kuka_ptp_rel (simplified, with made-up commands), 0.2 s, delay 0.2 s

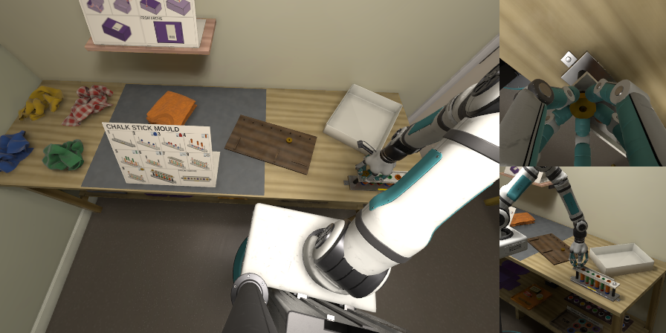R joints 29 33 122 0 26 61, 442 -210 114, 0 0 -100, 1 -100 0, 23, tips 0 -19 146, 19 -7 146, 13 16 146, -11 15 146, -19 -6 147. Torso joints 770. Base. Head 12 64. Camera 2 198 895, 43 9 -90, 21 -98 0

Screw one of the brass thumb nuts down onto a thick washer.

PTP_REL {A1 0.16, A2 -0.09, A3 0.18, A4 0.67, A5 -0.35, A6 21.64}
GRIP(8.0)
